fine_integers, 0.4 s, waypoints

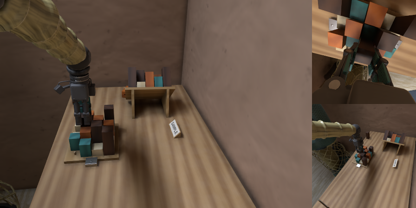R 551 -287 119, -2 1 -100, -43 -90 -1, 37. Base. Camera 335 -1075 591, 50 73 -47, 83 -55 3
55145,-28709,11897,-30534,6965,293,3721,0,0,0

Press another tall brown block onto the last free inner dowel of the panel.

55145,-28709,12297,-30520,6871,238,0,15,1,10
